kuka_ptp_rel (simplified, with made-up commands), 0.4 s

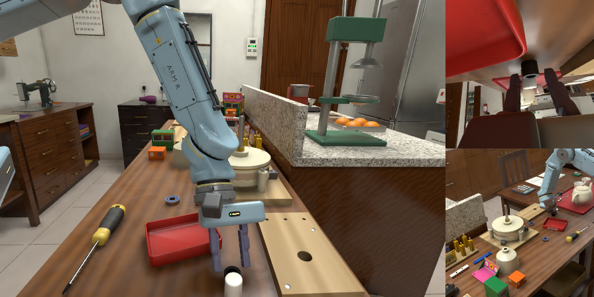R joints 17 59 -13 100 -58 34 -57, 487 -333 32, -20 -51 -84, 94 -35 -1, 34. Torso joints 582. Base. Camera 323 -576 312, 53 79 -31, 84 -55 2

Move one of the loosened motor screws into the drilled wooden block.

PTP_REL {A1 -0.59, A2 -3.28, A3 4.06, A4 -1.74, A5 2.00, A6 5.09, A7 -6.08}
GRIP(27.4)
